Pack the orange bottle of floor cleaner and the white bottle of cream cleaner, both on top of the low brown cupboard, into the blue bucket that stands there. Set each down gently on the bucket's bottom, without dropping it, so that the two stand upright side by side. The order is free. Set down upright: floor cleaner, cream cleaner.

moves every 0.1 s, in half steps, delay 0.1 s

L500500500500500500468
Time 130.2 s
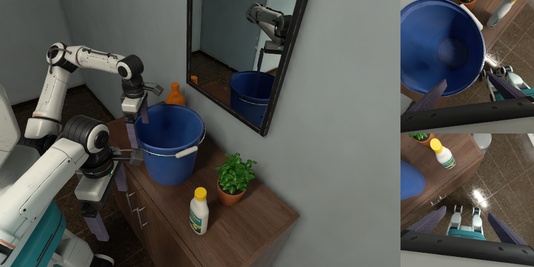C542 R453649335500600500490500400128e421595268 L453659421500600500490500400128e387603455

L509496492500502497500
L521490479499506494500
L538482461498512489500
L553474447498516483500
L564470436496518479500
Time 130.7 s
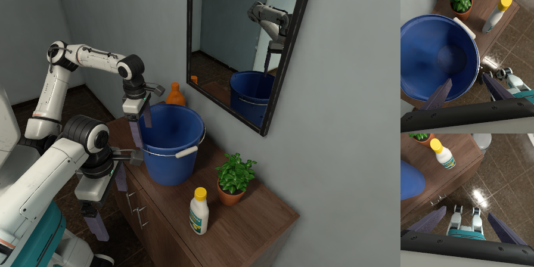C542 R453649335500600500490500400128e421595268 L459656415506600499484500401096e389600452

L573468427494520478500
L577474423494522475500e541492479
L578482421492524474500e545504487
L578496424489522474500
L578510424490522477500
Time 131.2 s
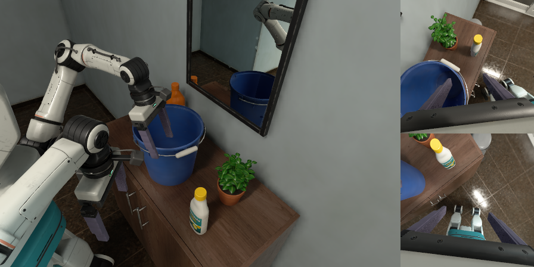C542 R453649335500600500490500400128e421595268 L479649395526596491464501407096e400596445

L577526425489520479500e554520491
L575538429487518480500e555528497
L566544440489516482500e546524492
L556544447492514484500
L543538457493512490500
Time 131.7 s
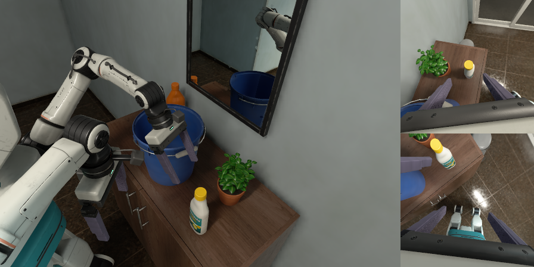C542 R453649335500600500490500400128e421595268 L498658376539589477449500414096e414599441

L532528471493508492500
L518516486496504495500
hold
hold
L500500500
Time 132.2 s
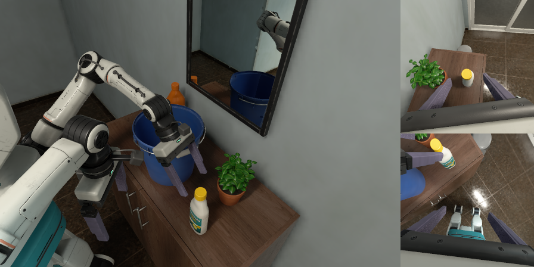C542 R453648335500600500490500400128e421595269 L504663371542586472445500417096e419602439

L500502500500500500480
L505512496
L514530491e523520500
L523542487e531526499
L525546487
L521540486
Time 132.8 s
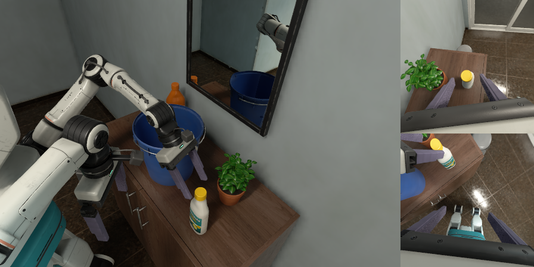C542 R453648335500600500490500400128e421595268 L507669369542587472445500417076e424605438

L516532489
L509520494
L504508498
hold
L500498500498500499460
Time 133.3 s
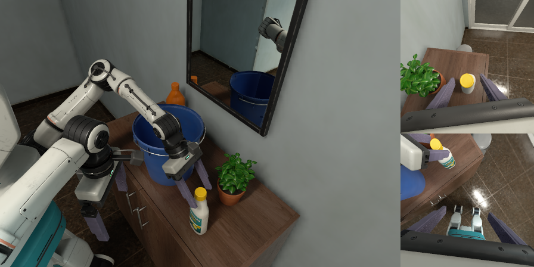C542 R453649335500600500490500400128e421595268 L511676367542587472445500417076e428607436

L500500500500500500460
L499500502500500500460
L500500500500500500460
L500500500500500500460
L500500500500500500490
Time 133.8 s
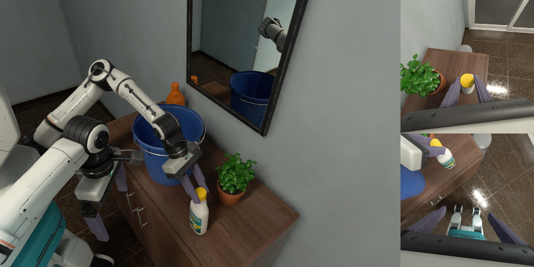C542 R453649335500600500490500400128e421595268 L511676367542586472445500417039e428607436

L500500500500500500490
L500500500500500500490
hold
hold
hold
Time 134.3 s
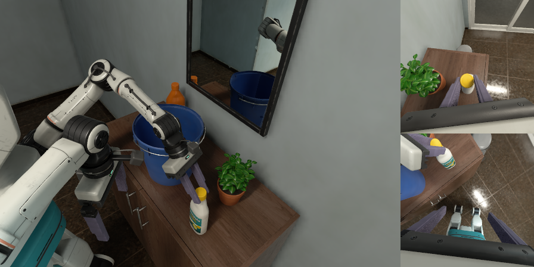C542 R453649335500600500490500400128e421595268 L511676367542586472445500417038e428607436

hold
hold
L500480500
L497456500
L494426501500498497500e489494504
L488410506500496500500e485492506
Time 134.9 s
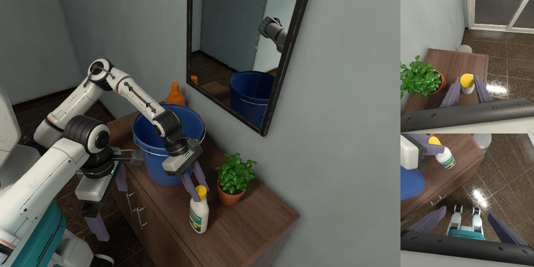C542 R453649335500600500490500400128e421595268 L511672367542586472444500417038e427606436

L482398511500494500500e479478501
L476394512500492500500
L469394514498490499500
L464398518498488499500
L461402525501486498500
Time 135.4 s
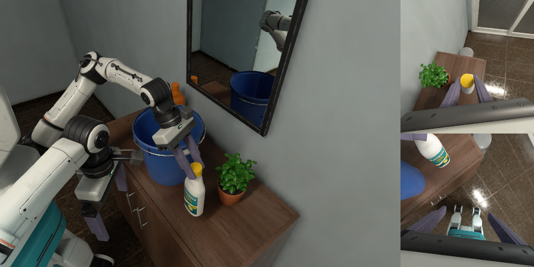C542 R453649335500600500490500400128e421595268 L506648369543586474449500414038e420600436

L455404529501484498500
L453408532500482500500
L451410538500480500500
L450414545500478500500
L447420553500476500500
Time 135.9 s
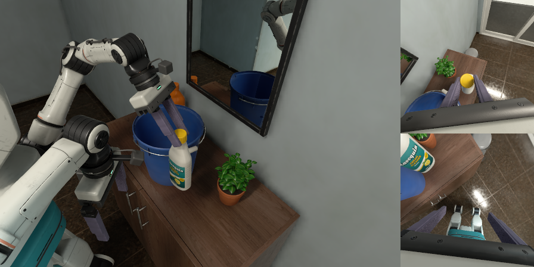C542 R453649335500600500490500400128e421595268 L493620378547586482464500407038e409592435

L447428563500472500500
L448434571500470500500
L453446582502468501500
L457462593502464501500
L467482603501462498500
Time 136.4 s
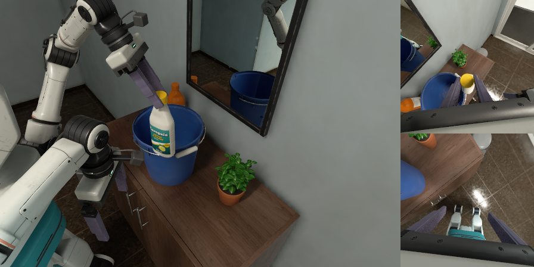C542 R453649335500600500490500400128e421595268 L480602393550586493487499401038e397587436

L476498607501464498500
L488514599500468500500
L499522584502474501500
L504522561502482501500
L504516538500488500500
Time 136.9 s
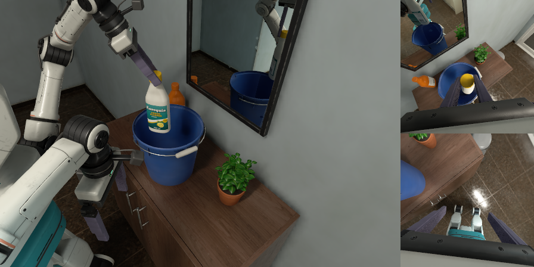C542 R453649335500600500490500400128e421595268 L473601423550586511521500402038e390591444

L501508518500494500500
hold
hold
hold
hold
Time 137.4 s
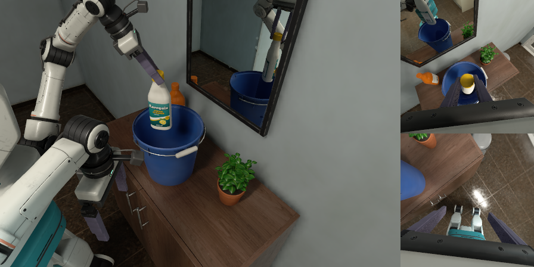C542 R453649335500600500490500400128e421595268 L474604428549586513527500404038e389593446

L509514502
L516534505
L521558509
L518576509
L514588505
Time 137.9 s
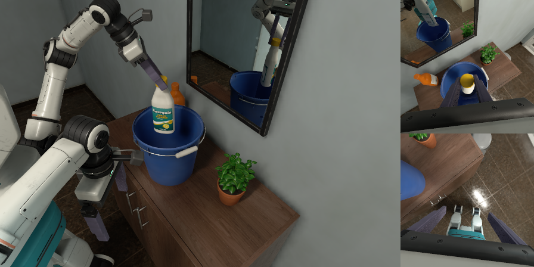C542 R453649335500600500490500400128e421595268 L477611429549586514527500404038e390596449

L508596503
L502600501
L500600500
L498600499
L498600499
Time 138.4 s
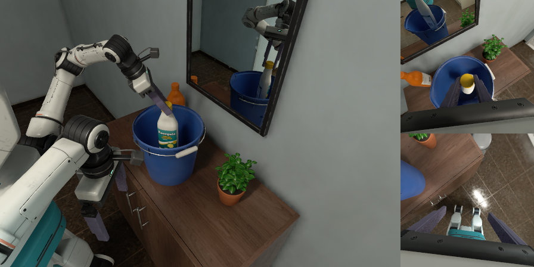C542 R453649335500600500490500400128e421595268 L479638430549586514526500404038e389610460

L500600500
L499596502
L497584500
L498570499
L498550499
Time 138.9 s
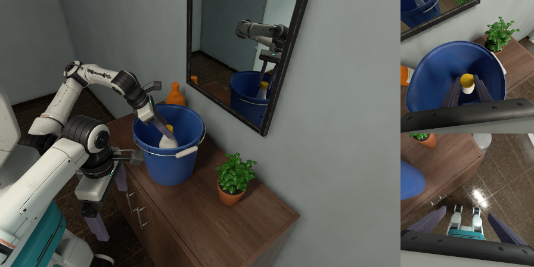C542 R453649335500600500490500400128e421595268 L479665430549586513526500404038e390626467

L498534499
L500522500
L500518500500500500530
L500510500
hold
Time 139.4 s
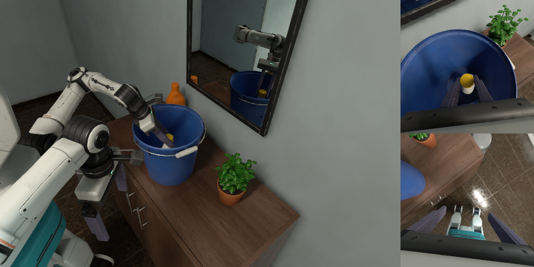C542 R453649335500600500490500400128e421595268 L479675430549586513526500404038e390632469

hold
hold
hold
hold
hold
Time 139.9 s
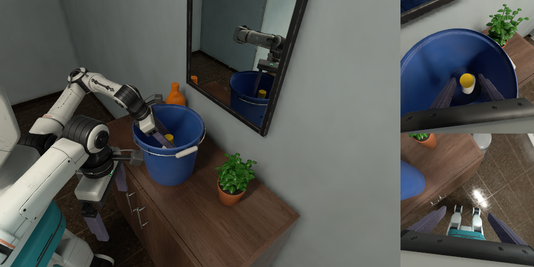C542 R453649335500600500490500400128e421595268 L479675430549586513526500404068e390633469

L496480502e501498498
L493460502500498500500e500488497
L490444510500494500500
L489434522501490498500
L489428544501482498500
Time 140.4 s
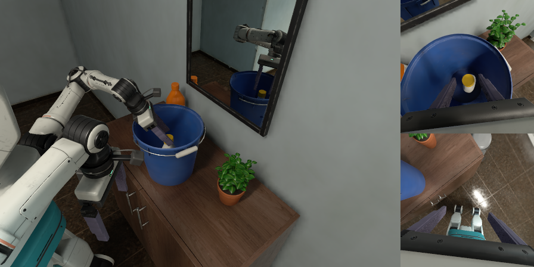C542 R453649335500600500490500400128e421595268 L478668431549586514528500404068e390630468

L491430568501474498528
L493444588501470496500
L494460601504466495500
L496474608505464496500
L499486610505464496500
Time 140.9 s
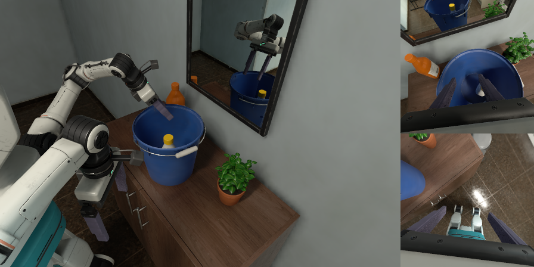C542 R453649335500600500490500400128e421595268 L475652447547585524547499412068e387628468

L499496613504466495500
L499502613505466496500
L498508612504468498500
L498510612504470498500
L499516610505474496500
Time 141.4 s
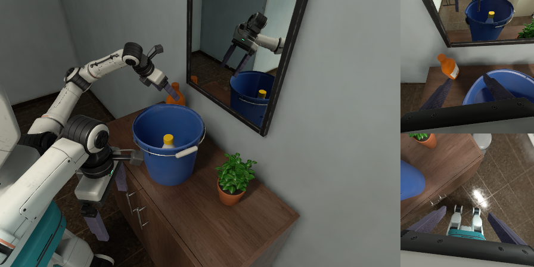C542 R453649335500600500490500400128e421595268 L475650480538583542574499433096e387632469

L499518607507476498500
L498518599506478499500
L497516586506482499500
L499514564504488498500
L500510543503494500500
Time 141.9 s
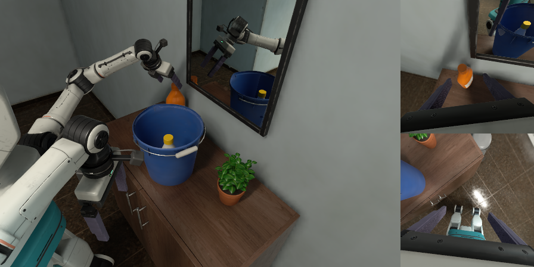C542 R453649335500600500490500400128e421595268 L474654507529581551587500451096e388635469

L500506520
hold
hold
L507518513500498500480
L515538527
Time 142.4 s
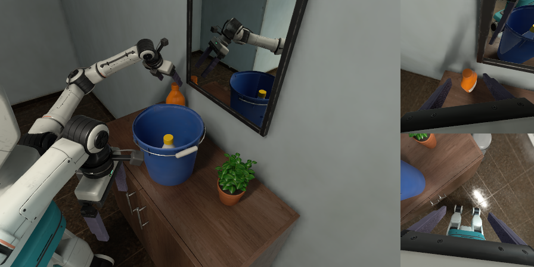C542 R453649335500600500490500400128e421595268 L474655513528580553588500453096e388635470

L519548532
L520546530
L516538525
L511526518
L504514511
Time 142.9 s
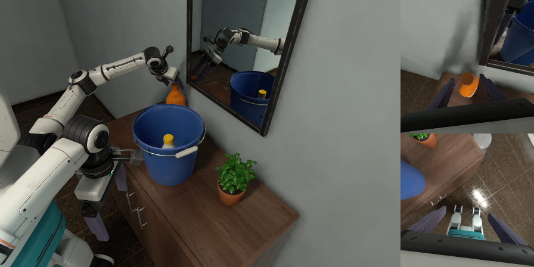C542 R453649335500600500490500400128e421595268 L478667521527580553589500454076e390636469

hold
L500500500
L501500498500500500460
L500500500500500500460
L500500500500500500460
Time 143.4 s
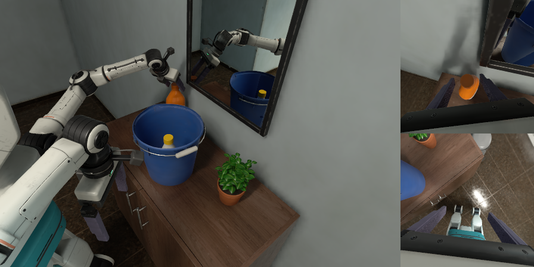C542 R453649335500600500490500400128e421595268 L479668522527580553589500454076e390636469

L500500500500500500460
L500500500500500500460
L500500500500500500490
L500500500500500500490
L500500500500500500490
